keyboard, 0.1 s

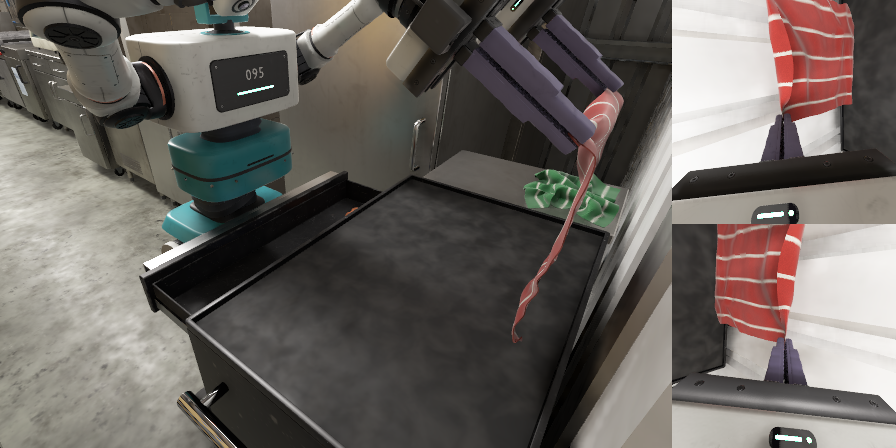R 201 100 310, 68 58 -45, 45 -82 -36, 3. L 340 99 488, 60 57 -55, -45 82 35, 3. Base. Camera 1382, 0 53 85, 100 0 0

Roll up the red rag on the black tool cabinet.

R> z3 L> z2
